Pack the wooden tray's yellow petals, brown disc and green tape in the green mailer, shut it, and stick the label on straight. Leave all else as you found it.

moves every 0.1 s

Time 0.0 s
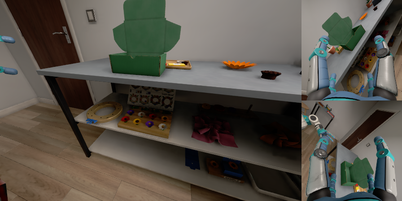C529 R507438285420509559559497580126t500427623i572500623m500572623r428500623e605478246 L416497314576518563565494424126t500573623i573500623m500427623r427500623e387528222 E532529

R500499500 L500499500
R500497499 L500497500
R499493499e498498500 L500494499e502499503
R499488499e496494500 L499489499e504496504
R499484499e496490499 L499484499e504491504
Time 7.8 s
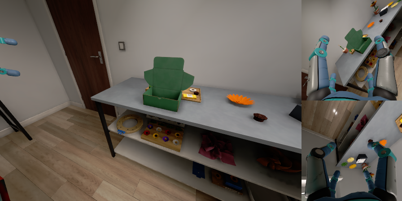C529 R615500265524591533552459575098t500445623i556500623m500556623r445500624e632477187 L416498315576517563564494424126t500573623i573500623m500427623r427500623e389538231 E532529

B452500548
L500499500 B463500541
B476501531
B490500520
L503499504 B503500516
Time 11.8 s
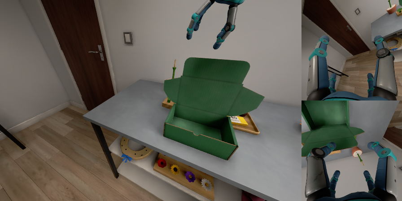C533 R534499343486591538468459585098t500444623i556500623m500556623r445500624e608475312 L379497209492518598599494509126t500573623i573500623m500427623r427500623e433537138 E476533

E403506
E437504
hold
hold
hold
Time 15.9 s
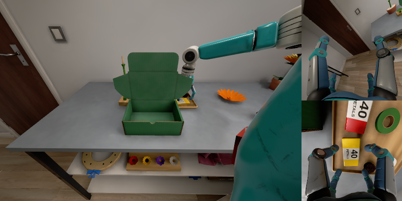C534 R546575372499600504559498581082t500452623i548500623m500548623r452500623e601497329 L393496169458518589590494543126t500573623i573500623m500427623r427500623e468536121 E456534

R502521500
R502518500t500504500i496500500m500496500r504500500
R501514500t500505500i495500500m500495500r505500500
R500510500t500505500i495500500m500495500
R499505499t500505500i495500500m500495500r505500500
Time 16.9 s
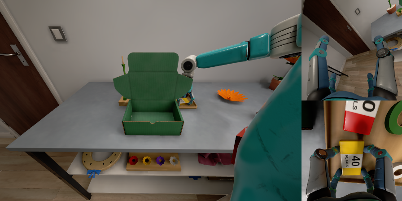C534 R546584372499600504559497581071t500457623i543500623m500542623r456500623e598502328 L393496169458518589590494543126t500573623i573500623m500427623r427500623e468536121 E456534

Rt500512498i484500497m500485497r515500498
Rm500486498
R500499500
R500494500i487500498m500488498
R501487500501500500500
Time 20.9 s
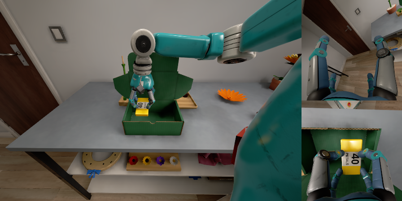C534 R492560333496600500430497571058t500468621i528500621m500540623r458500623e566509337 L393496169458518589590494543126t500573623i573500623m500427623r427500623e468536121 E456534

hold
R501500500
R501504500
R501509500
R501519499
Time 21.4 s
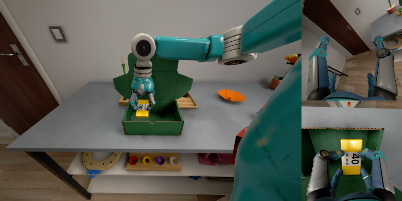C534 R492562333496600500430497572058t500468621i528500621m500540623r458500623e567510336 L393496169458518589590494543126t500573623i573500623m500427623r427500623e468536121 E456534

R501528499
R500533500
R500532500
R500526499
R500519500
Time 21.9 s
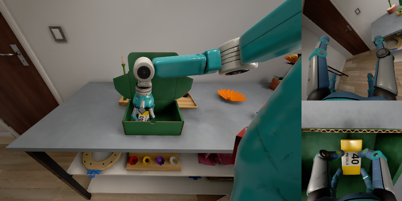C534 R492580333496600500430497572058t500468621i528500621m500540623r458500623e566516332 L393496169458518589590494543126t500573623i573500623m500427623r427500623e468536121 E456534

R500514500
R501512500r512500498
R501508499t500495502i505500502m500494499r506500500
Rt500486503i514500502m500503500r497500500
Rt500480504i519500502m500510500r492500501
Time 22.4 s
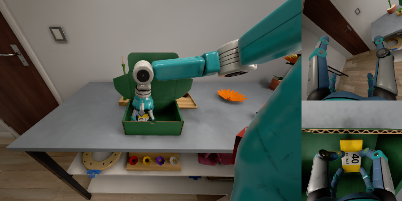C534 R492582334496600500430497572056t500470620i533500622m500539623r460500622e565518332 L393496169458518589590494543126t500573623i573500623m500427623r427500623e468536121 E456534

Rt500480503i519500501m500511500r490500500
R503507499t500477503i518500501r490500500
R503507498t500476503i508500500m500504500r493500500
Rt500477502i502500500r498500500
Rt500481501i498500500r501500500
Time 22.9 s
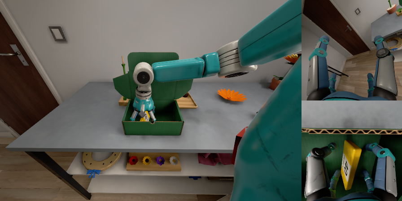C534 R492584333496600499430498572092t500443623i550500623m500549623r449500623e565518331 L393496169458518589590494543126t500573623i573500623m500427623r427500623e468536121 E456534

Rt500502500
Rt500509500
Rt500510500
hold
Rt500502500
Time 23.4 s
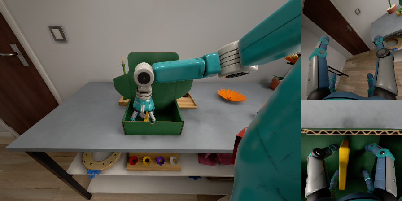C534 R492583333496600500430497572085t500450623i549500623m500549623r451500623e566518331 L393496169458518589590494543126t500573623i573500623m500427623r427500623e468536121 E456534

hold
R500496500t500501500
R500491500
R500483500
R501474500
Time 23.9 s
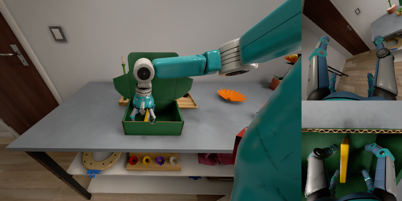C534 R492578333495600500430497572084t500451623i549500623m500549623r451500623e566517332 L393496169458518589590494543126t500573623i573500623m500427623r427500623e468536121 E456534

R501464500
R500454499
R501448500502500501500m500499500r501500500e503476513
R503447499505500503500
R504446499508500506500t500502500i497500500m500497500r503500500
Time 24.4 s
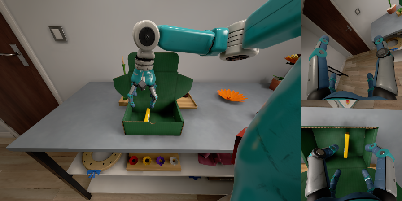C534 R493552333492600505430490571084t500451623i549500623m500548623r451500623e568506337 L393496169458518589590494543126t500573623i573500623m500427623r427500623e468536121 E456534

R506446498510500508500t500506500i491500500m500492500r509500500
R509447498510500508500t500501500i498500500m500498500r502500500
R511448499509500507500i501500500m500501500r499500500
R513448500507501505500t500498500i503500500r497500500
R517449502504501502500
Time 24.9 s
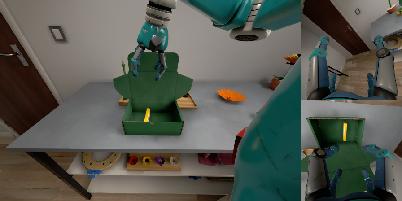C534 R498523333480595522434470568080t500453623i546500623m500546623r454500623e575493341 L393496169458518589590494543126t500573623i573500623m500427623r427500623e468536121 E456534

R520452505502500499500t500501500e515462504
R524454510501500498500e520458500
R528459516502501497500i499500500m500499500r501500500e528460495
R531468525502501497500e534465489
R531479533502501497500t500501500
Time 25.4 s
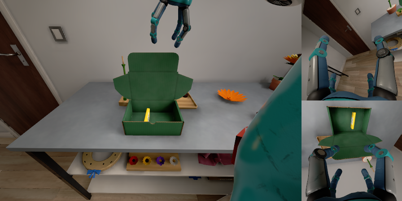C534 R513502342484595526433470568079t500454623i546500623m500546623r454500623e589472340 L393496169458518589590494543126t500573623i573500623m500427623r427500623e468536121 E456534

R530492540503501497500
R529502544503501496500i499500500m500499500r501500500
R526509544503501497500
R524515544503501497500t500502500i497500500m500497500r503500500
R523519543503500497500t500501500i499500500m500499500r501500500
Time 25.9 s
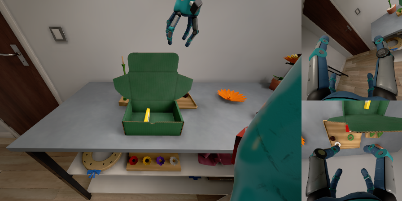C534 R528506366490595530432471567076t500455623i544500623m500545623r455500623e602464331 L393497169458518589590494543126t500573623i573500623m500427623r427500623e468536121 E456534

R523522542503500498500t500502500i497500500m500497500r503500500
R524524540503501498500t500501500i500500501m500499500r500500501
R526527537502501498500i499500500r501500500
R527531531502501497500
R526536524
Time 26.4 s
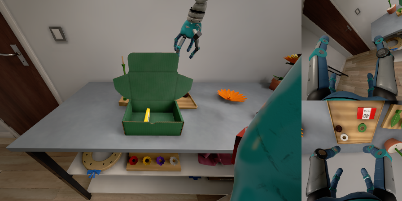C534 R543522386495594534431472567074t500456623i543500623m500543623r457500623e606466329 L393497169458518589590494543126t500573623i573500623m500427623r427500623e468536121 E456534

R524541516500501498500
R521545510499501498500t500501500
R515549505496500498500
R510551502493500499500
R506550501491500499500
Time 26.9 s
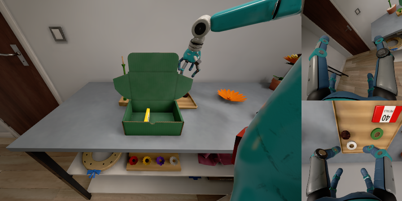C534 R552549390498596526431479570073t500457623i543500623m500543623r457500623e606478329 L393496169458518589590494543126t500573623i573500623m500427623r427500623e468536121 E456534

R504549500490500498500
R502546500491500499500
R501539500494500499500
R500527500497500499500
R500514499
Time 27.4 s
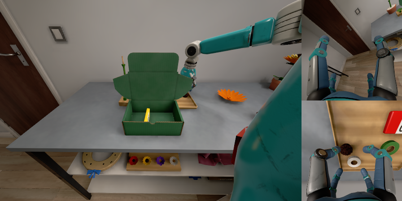C534 R553570390500599514431490571073t500457623i543500623m500543623r457500623e599494331 L393496169458518589590494543126t500573623i573500623m500427623r427500623e468536121 E456534

R500504499
R501500500500500500500
R500499500
hold
R500501500t500499500i501500500r499500500
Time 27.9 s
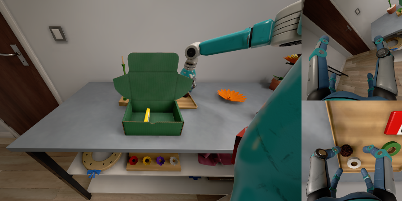C534 R553571390500599514431490571073t500457623i543500623m500543623r457500623e598495331 L393497169458518589590494543126t500573623i573500623m500427623r427500623e468536121 E456534

R500507501
R500514501t500498500i502500500m500501500r498500500
R499520501r499500500
R500522500t500505500i495500500m500495500r505500500
R500519500t500505500i495500500m500495500r505500500
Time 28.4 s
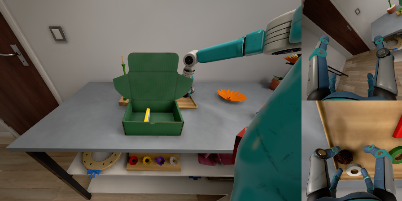C534 R553581390500599514431490571071t500458623i542500623m500542623r458500623e595501330 L393497169458518589590494543126t500573623i573500623m500427623r427500623e468536121 E456534

R500513500t500505500i495500500m500495500r505500500
R500505500t500505500i495500500m500495500r505500500
Rt500505500i495500500m500495500r505500500
Rt500505500i495500500m500495500r505500500
R500501500t500505500i495500500m500495500r505500500
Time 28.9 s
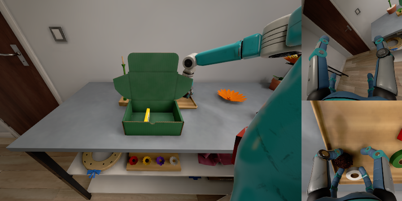C534 R553583390500599514431490571057t500465623i536500623m500535623r464500623e594503330 L393497169458518589590494543126t500573623i573500623m500427623r427500623e468536121 E456534

Rt500505500i495500500m500495500r505500500
Rt500505500i495500500m500495500r505500500
Rt500499500i495500500m500495500r499500500
R500501500t500499500i495500500m500495500r499500500
Ri495500500m500495500
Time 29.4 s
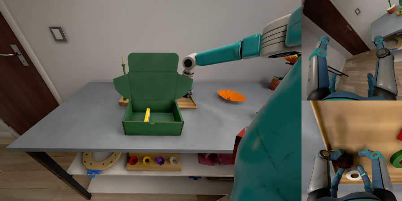C534 R553583390500599514431490571049t500466623i529500623m500528623r466500623e594503330 L393497169458518589590494543126t500573623i573500623m500427623r427500623e468536121 E456534

Ri495500500m500495500
Ri495500500m500495500
Ri495500500m500495500
R501502500i495500500m500494500
Ri495500500m500494500
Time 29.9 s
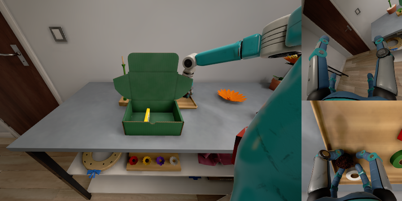C534 R553583391500599514431490571041t500466623i522500623m500521623r465500623e594503330 L393497169458518589590494543126t500573623i573500623m500427623r427500623e468536121 E456534

Ri495500500m500494500
Ri495500500m500494500
Ri495500500m500494500
Ri495500500m500494500
Ri495500500m500494500
